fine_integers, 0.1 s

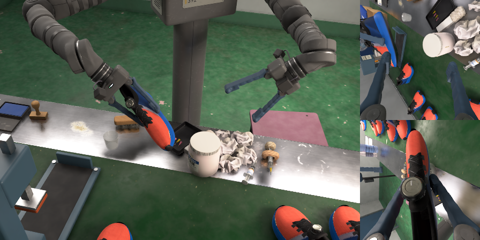R 533 -384 244, 45 60 -66, -4 -73 -68, 42. L 618 -120 272, -27 -69 -68, 31 61 -73, 124. Camera 1322 -648 956, -68 32 -66, 40 92 3
53319,-38371,24406,-23447,2667,-5363,4189,61823,-12039,27213,-6040,-27057,12013,12386

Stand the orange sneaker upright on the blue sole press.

53088,-43365,22330,-25100,3936,-5766,3365,62608,-11090,24110,-7662,-28108,10772,12400
